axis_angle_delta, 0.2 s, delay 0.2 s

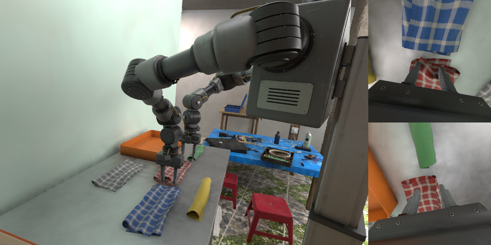R 518 -106 57, 0 0 -100, -93 -38 0, 48. L 453 107 16, -1 -1 -100, 93 38 -1, 45. Base. Camera -73 700 452, 61 -77 -21, -77 -63 8

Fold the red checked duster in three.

right position: 0.1 0.0 0.0; rotation: -0.26 0.96 0.01 0.1
left position: -0.5 -0.2 -0.4; rotation: 0.28 0.96 0.05 0.2; gripper: 5.3
base: 0.0 0.0 0.0
